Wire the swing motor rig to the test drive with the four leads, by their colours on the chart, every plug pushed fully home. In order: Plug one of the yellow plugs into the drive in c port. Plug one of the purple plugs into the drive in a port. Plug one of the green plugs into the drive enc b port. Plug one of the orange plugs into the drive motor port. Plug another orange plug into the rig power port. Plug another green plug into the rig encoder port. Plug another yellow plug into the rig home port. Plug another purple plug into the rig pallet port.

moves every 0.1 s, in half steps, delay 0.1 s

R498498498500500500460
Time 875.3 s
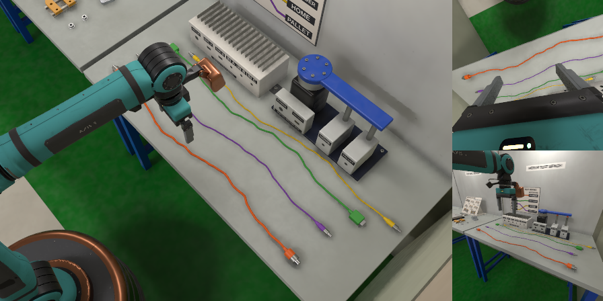C563 R460751393500600500441500580110

R498502511502496498460
R498512531505490495460
R498526562508482490460
R496540595513472485470
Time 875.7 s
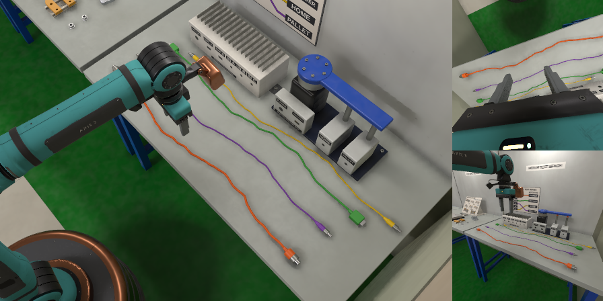C563 R460752396501600501438500579055

R497550619517464482500
R495556633521460482500
R496560637523458481500
R497562639525458483500
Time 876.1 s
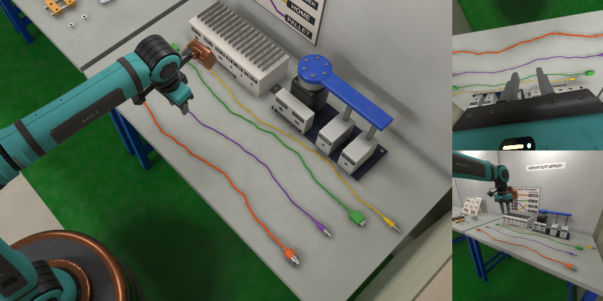C563 R460760415509599511424500565036

R495560640527458482500
R495560640528458484500
R495560640528458486500
R497560639528456488500
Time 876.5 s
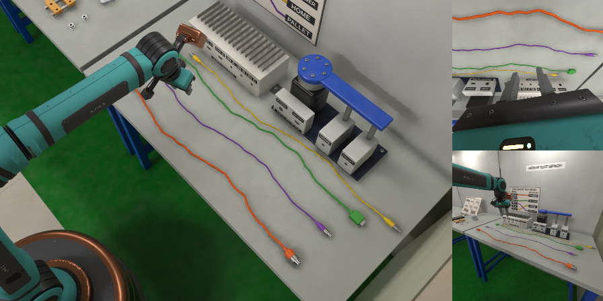C563 R459771437514595527411500546036

R497558639531456490500
R497560639531458492500
R497560639531458494500
R496560637532458496500
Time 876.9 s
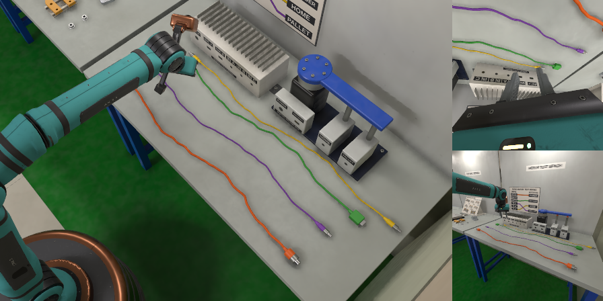C563 R459781460511589544403500523036

R496562637532458498500
R497564633533458500500
R499570618531460502500
R503578599529462503500
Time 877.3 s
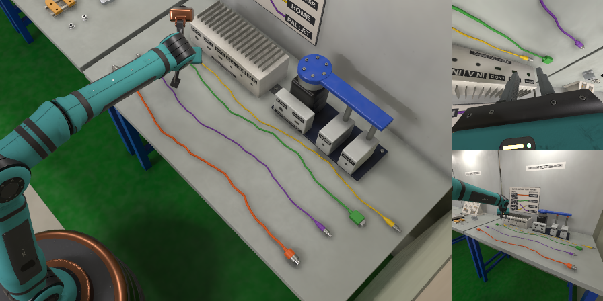C563 R459791482500580559400500500036

R504574571523468504500
R504558544517476503500
R503538524511486502500
R500522512508492500500
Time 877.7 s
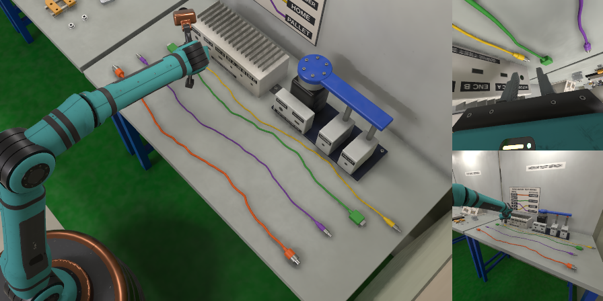C563 R460803494488573567402500482036

R499512506504494501500
R501508504
hold
hold
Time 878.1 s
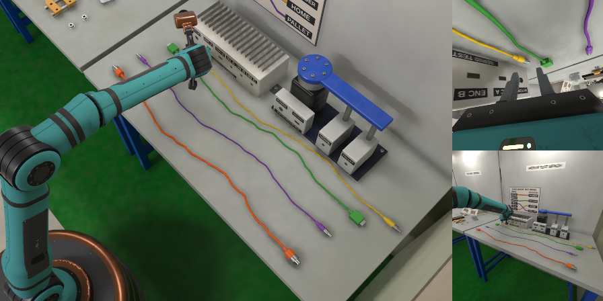C563 R460805496485571569402500479036

R500498498502500500500
R500498498
hold
hold
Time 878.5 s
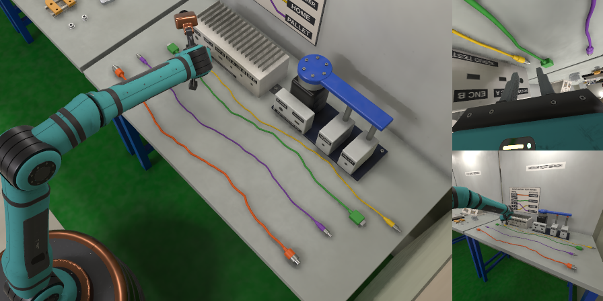C563 R460806496485571569402500479036

hold
hold
R499494496
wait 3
R498498500500500500494
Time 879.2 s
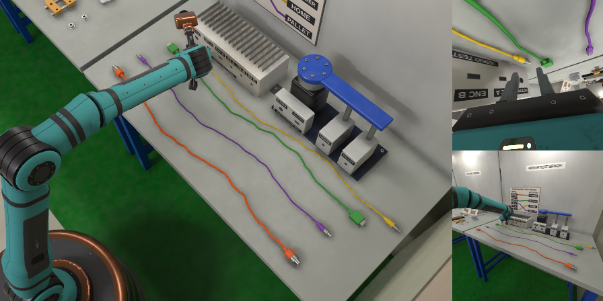C563 R460806495485571569402500479036

R503506514500496500500
R506518529500492500500
R510528541500490500500
R510534541500490500500
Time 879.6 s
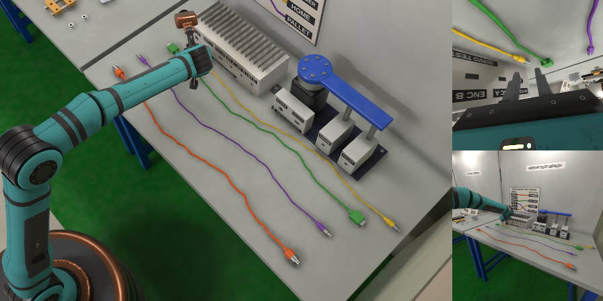C563 R460807497484571569403500477030

R504532530
R501532518
R498530509
R499528504
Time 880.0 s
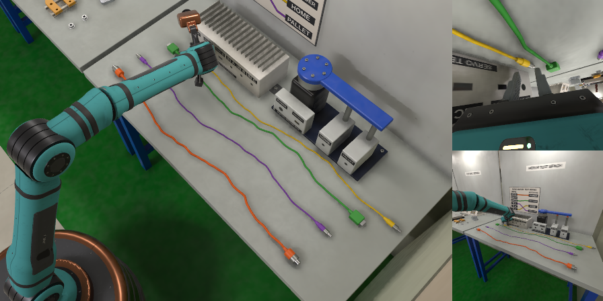C563 R462813503481571568404500473030

R498520502
R498510502
R498504500
hold
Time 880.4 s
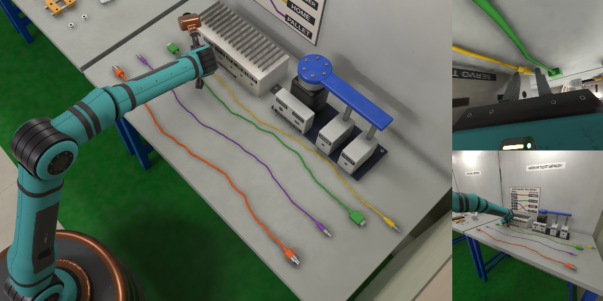C563 R461817504481571568404500473030

R500498498
R500496498500498500470
hold
hold
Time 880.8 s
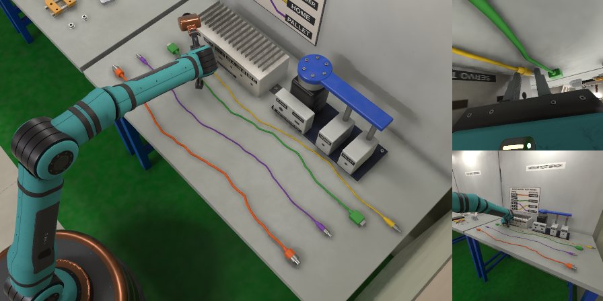C563 R461817504481571568404500473018

hold
R499496496500502500500
R494482491500508500500
R486466482500516500500
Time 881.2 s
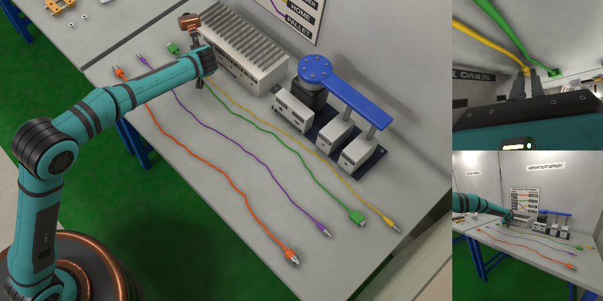C563 R461817504480571568404500472013

R480442469502526500500
R479426455502536500500
R493426442500542500500
R513438430500546500500
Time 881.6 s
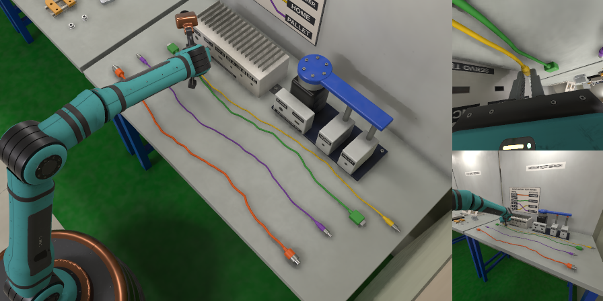C563 R459810501489571570401500484013

R539460419500548498500
R562476412500548498500
R577488405500550498500
R585494402500550500500
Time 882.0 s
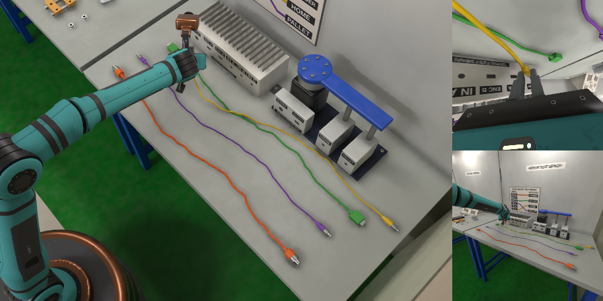C563 R463803489507571571401500510013

R588496399500550500500
R590496399500548498500
R590496399498548498500
R590498399498548498500
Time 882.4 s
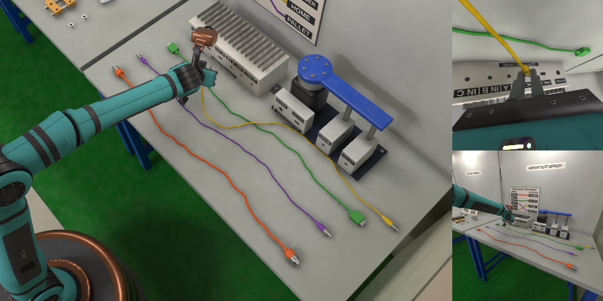C563 R477802473526570566407499537013

R589498403498550498500
R587504412500550498500
R578516442500544498500
R566526475500538498500
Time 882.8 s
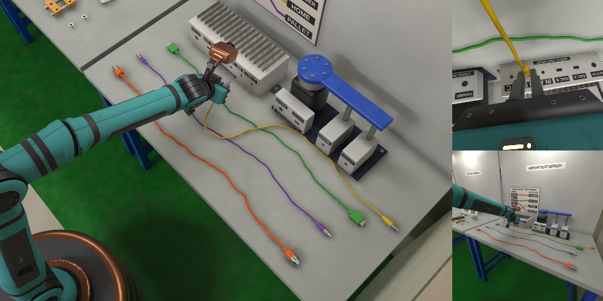C563 R491802457542571556420499560013

R554526504498526500500
R542518518498516500500
R528506519
R515500513
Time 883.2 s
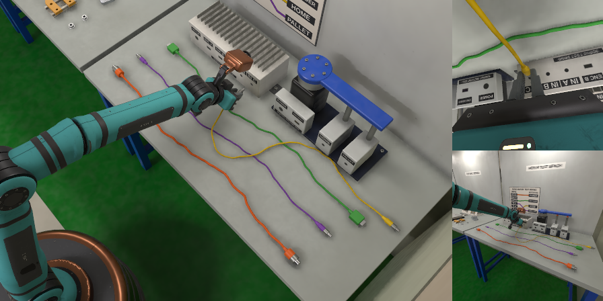C563 R500806455551571548432500573013

R505498505
R500496502502500498500
hold
R500498498
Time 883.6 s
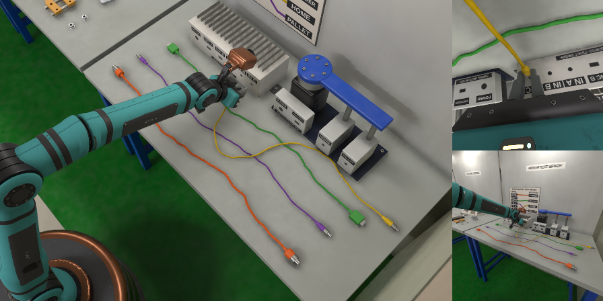C563 R503806457552571547433500574013

R500498498500500500500
hold
hold
R505496505500506500500
R511494512500510500500
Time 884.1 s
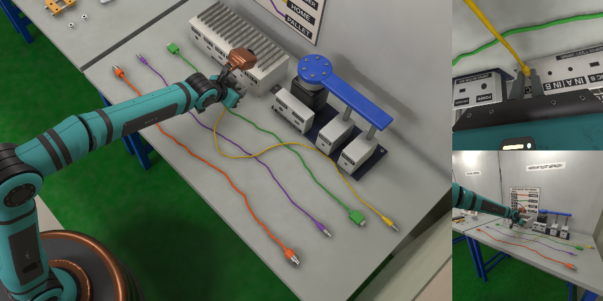C563 R503806457552571548433500574013

R513494514500510500500
R513496514
R510498510
R510498510
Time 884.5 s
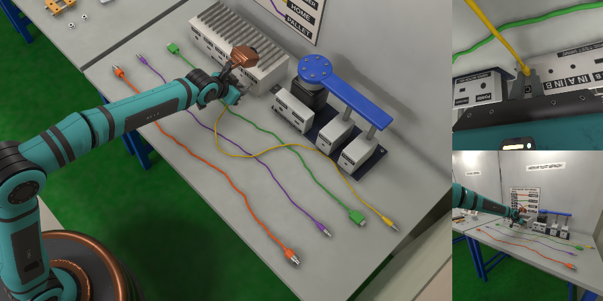C563 R505806459554571545436500577013

R512496512
R515496513
R515496513
R517496515
